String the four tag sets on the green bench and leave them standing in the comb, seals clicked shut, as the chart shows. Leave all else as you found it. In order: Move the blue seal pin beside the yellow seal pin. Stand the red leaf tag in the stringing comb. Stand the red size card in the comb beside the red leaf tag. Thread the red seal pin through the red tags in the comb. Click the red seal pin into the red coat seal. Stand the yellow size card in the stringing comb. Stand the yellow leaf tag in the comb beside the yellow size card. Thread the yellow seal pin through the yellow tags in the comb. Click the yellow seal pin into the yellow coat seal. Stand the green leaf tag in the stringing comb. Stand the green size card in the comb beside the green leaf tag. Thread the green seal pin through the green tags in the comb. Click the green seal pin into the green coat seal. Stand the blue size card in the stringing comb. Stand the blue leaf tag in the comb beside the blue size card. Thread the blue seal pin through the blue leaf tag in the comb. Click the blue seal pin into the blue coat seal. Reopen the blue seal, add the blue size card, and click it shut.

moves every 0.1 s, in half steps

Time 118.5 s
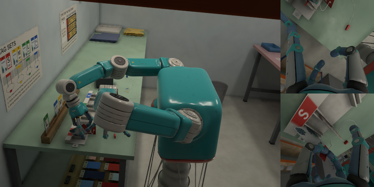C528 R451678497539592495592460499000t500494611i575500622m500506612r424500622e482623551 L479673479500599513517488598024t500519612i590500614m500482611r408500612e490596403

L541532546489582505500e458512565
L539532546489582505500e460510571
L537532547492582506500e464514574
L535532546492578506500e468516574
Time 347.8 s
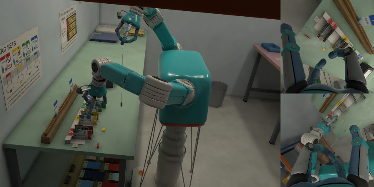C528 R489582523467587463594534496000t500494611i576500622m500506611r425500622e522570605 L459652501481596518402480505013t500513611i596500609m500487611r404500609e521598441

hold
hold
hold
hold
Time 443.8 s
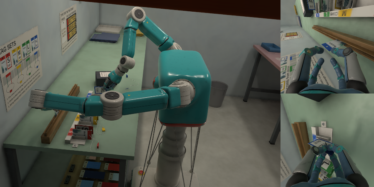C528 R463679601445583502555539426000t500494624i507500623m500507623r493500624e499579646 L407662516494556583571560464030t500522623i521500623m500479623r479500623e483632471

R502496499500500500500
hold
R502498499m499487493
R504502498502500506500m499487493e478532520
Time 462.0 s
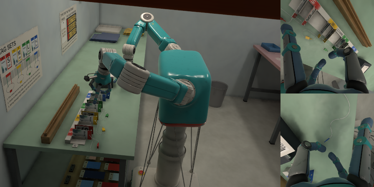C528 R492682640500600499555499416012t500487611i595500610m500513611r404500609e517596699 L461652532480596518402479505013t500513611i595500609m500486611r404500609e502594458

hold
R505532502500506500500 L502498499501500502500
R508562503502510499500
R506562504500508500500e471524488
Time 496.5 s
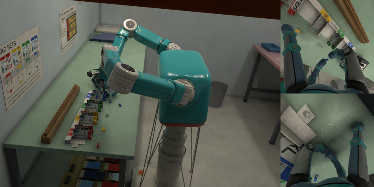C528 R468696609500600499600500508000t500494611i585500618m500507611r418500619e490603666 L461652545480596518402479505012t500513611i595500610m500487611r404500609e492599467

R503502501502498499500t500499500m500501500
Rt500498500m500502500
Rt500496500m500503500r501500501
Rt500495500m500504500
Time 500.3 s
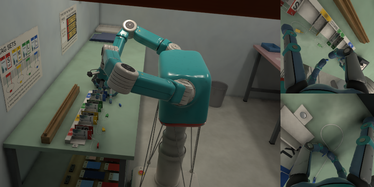C528 R468697610500600500600500509001t500493611i597500608m500507611r404500608e489604666 L461652545480596518402479505012t500513611i595500610m500487611r404500609e492599467

Rt500504501m500496501
Rt500501499i499500501m500497498r501500501
Rt500504497i496500503m500493496r504500504
Ri495500504r505500504
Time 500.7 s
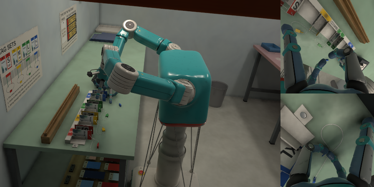C528 R468697610500600500600500509000t500494611i596500609m500507611r404500609e489604666 L461652545480596518402479505012t500513611i595500610m500487611r404500609e492599467

Ri495500504r505500504
Rt500505497i495500504m500492495r505500504
Ri495500504r505500504
hold
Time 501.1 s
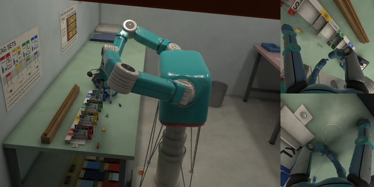C528 R468697610500600499600500509000t500494611i591500613m500507611r408500612e489604666 L461652545480596518402479505012t500513611i595500610m500487611r404500609e492599467

R500494500i495500504r505500504
R503490501t500504497m500494496r505500504
R503484501501500502500i494500504m500493496r505500504
R502476499499498507500
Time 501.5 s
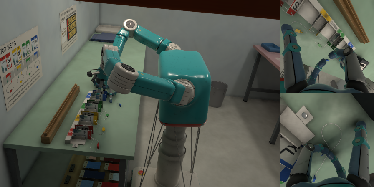C528 R468695610500600500600500509000t500494611i587500616m500506611r412500615e490603667 L461652545480596518402479505012t500513611i595500610m500487611r404500609e492599467

R498476496497494514500
R493480494494492522500t500505497i496500503m500493495r502500501
R488484492492490527500i495500503r502500501
R480486489490488533500
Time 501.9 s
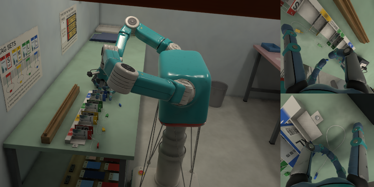C528 R465691608481598494597519516000t500495612i581500620m500506612r415500617e492598668 L461652545480596518402479505012t500513611i595500610m500487611r404500609e492599467

R479492491491488530500i500500499r503500502
R482496494491492521500i499500500r504500502
R490498496495496513500i498500501
Ri496500502
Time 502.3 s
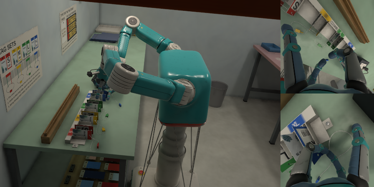C528 R462691607469594488592533519000t500495612i580500620m500506612r419500619e493598670 L461652545480596518402479505012t500513611i595500610m500487611r404500609e492599467

Ri496500502r503500502
Rr504500502
hold
R500498500i499500500r501500500
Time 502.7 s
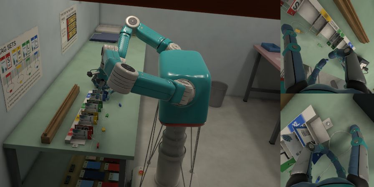C528 R462691607468594488592534519000t500495612i576500622m500506612r423500621e493598670 L461652545480596518402479505012t500513611i595500610m500487611r404500609e492599467

R495496498r501500500
R492494497
R494494496500498500500r502500501
R498496494
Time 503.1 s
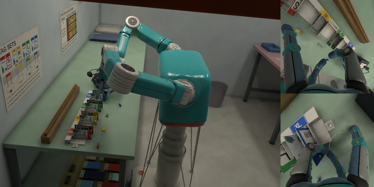C528 R460690606468594488592533520000t500495612i576500622m500506612r424500622e493598670 L461652545480596518402479505012t500513611i595500610m500487611r404500609e492599467

R501496493
R505496491
R504496490e497494488
R502496490
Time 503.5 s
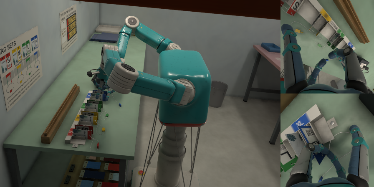C528 R461690605469594488592533520000t500495612i576500622m500506612r425500622e492598668 L461652545480596518402479505012t500513611i595500610m500487611r404500609e492599467

R503498492497506499500
R506498493495516498500
R505498496493522499500
R505498496493522499500
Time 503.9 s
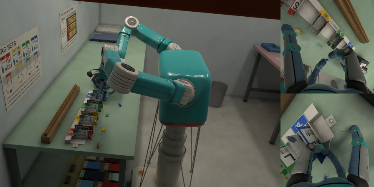C528 R461690603468594488594533507000t500495612i576500622m500506612r425500622e492598667 L461652545480596518402479505012t500513611i595500610m500487611r404500609e492599467

R502498499500500500500
hold
hold
hold
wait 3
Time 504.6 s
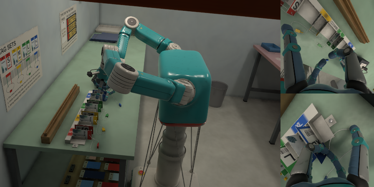C528 R461690603468594488594533510000t500495612i576500622m500506612r425500622e492599667 L461652545480596518402479505012t500513611i595500610m500487611r404500609e492599467

R500496500503496501500
R500494500505488502500
R500494500503490501500
R502494499500500500500
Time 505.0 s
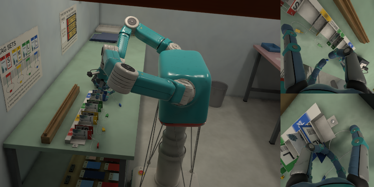C528 R461690603468594488593533516000t500495612i576500622m500506612r425500622e492598667 L461652545480596518402479505012t500513611i595500610m500487611r404500609e492599467

R503496501498506501500
hold
hold
R504498498
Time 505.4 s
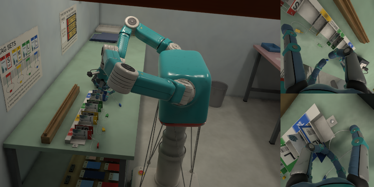C528 R461689603468594488593534513000t500495612i576500622m500506612r425500622e492598667 L461652545480596518402479505012t500513611i595500610m500487611r404500609e492599467

hold
R502500499
hold
hold
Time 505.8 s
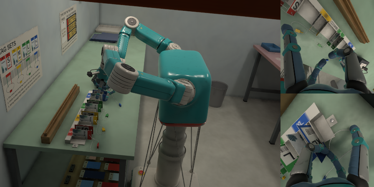C528 R461690603468594488593533513000t500495612i576500622m500506612r425500622e492598667 L461652545480596518402479505012t500513611i595500610m500487611r404500609e492599467

R500498500
R498496501
hold
R500494500
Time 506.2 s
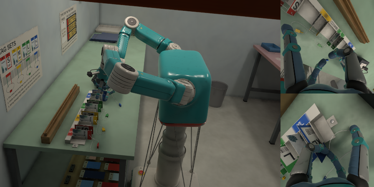C528 R461690603468594488593534513000t500495612i576500622m500506612r425500622e492598667 L461652545480596518402479505012t500513611i595500610m500487611r404500609e492599467

R502494499
hold
R504496500
hold
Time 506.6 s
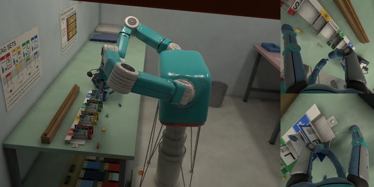C528 R461689603468594488593534513000t500495612i576500622m500506612r425500622e492598667 L461652545480596518402479505012t500513611i595500610m500487611r404500609e492599467

hold
R502500499499502498500
R503500497495512498500
R505498491492526497500
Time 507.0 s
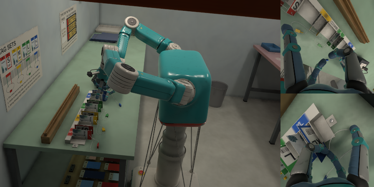C528 R461690603468594488594533511000t500495612i576500622m500506612r425500622e492599667 L461652545480596518402479505012t500513611i595500610m500487611r404500609e492599467

R504496490492526497500e496500491
R501498502503496501500e500500500
R499498509
hold
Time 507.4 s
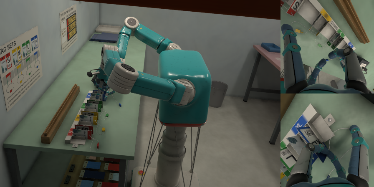C528 R461690603468594488595532504000t500495612i576500622m500506612r425500622e492599667 L461652545480596518402479505012t500513611i595500610m500487611r404500609e492599467

hold
hold
hold
hold
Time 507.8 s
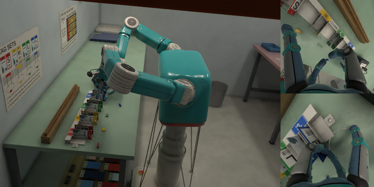C528 R461690603468594488595532504000t500495612i576500622m500506612r425500622e492599667 L461652545480596518402479505012t500513611i595500610m500487611r404500609e492599467

hold
R502496499500496500500
R502496499498496501500
R502496499498502501500
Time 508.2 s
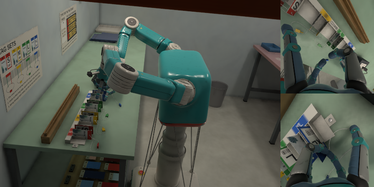C528 R461690603468594487594533506000t500495612i576500622m500506612r425500622e492599668 L461652545480596518402479505012t500513611i595500610m500487611r404500609e492599467

R502494499497506499500
hold
R502498499
R504500500
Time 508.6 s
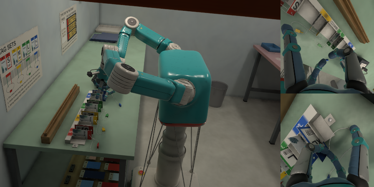C528 R461689603468594487595532503000t500495612i576500622m500506612r425500622e492599668 L461652545480596518402479505012t500513611i595500610m500487611r404500609e492599467

R504502500
R503502501
R502502499
hold
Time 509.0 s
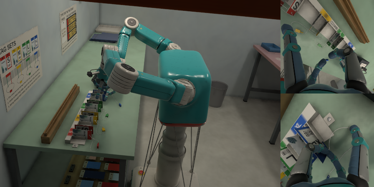C528 R462690603469594487595532503000t500495612i576500622m500506612r425500622e492600668 L461652545480596518402479505012t500513611i595500610m500487611r404500609e492599467

R500498500
R498496501
R498494501
R500492500
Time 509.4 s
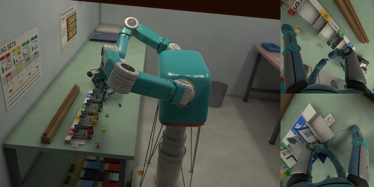C528 R461690603469594487595532503000t500495612i576500622m500506612r425500622e492600668 L461652545480596518402479505012t500513611i595500610m500487611r404500609e492599467

R500490500
hold
R502494499
R504496498
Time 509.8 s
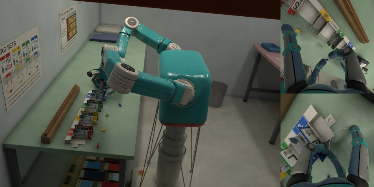C528 R461689603469594487595532503000t500495612i576500622m500506612r425500622e492599668 L461652545480596518402479505012t500513611i595500610m500487611r404500609e492599467

R504500498500502500500
R504502498500504500500
R504500498498506501500
R503498497497508499500
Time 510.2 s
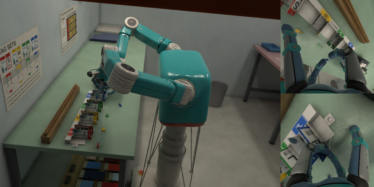C528 R461690602468594488595532501000t500495612i576500622m500506612r425500622e492600668 L461652545480596518402479505012t500513611i595500610m500487611r404500609e492599467

R503498497497510499500
R501498497
hold
hold
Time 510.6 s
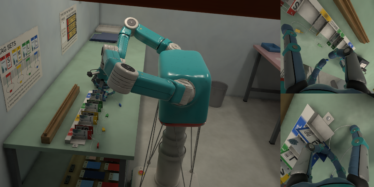C528 R461690602468594488595532496000t500495612i576500622m500506612r425500622e491600667 L461652545480596518402479505012t500513611i595500610m500487611r404500609e492599467

hold
R500494500498500490500
R500490500495500478500
R498486501491500469500
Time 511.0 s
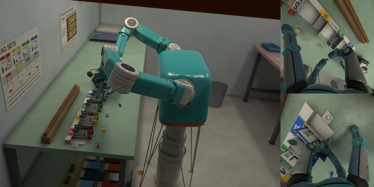C528 R461689602479597485598521495000t500495612i576500622m500506612r425500622e492600669 L461652545480596518402479505012t500513611i595500610m500487611r404500609e492599467

R496486502491498463500 L502500506501500502500
R496486502490498461500 L503510527504502509500
R497488499489500459500 L502522556507504521500
R497488499489502459500 L503534584511504530500
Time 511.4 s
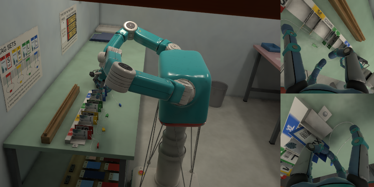C528 R461686602508597478599490495000t500495612i576500622m500506612r425500622e490607672 L461656554470593522405468505012t500513611i595500610m500487611r404500609e490600470

R497488499489502459500 L503540601514506538500
R496488500490502461500 L504544607514508539500m500499500
R496488500490502461500 L505546609514506539500
R494488500490502461500 L503546610515506541500e465540606
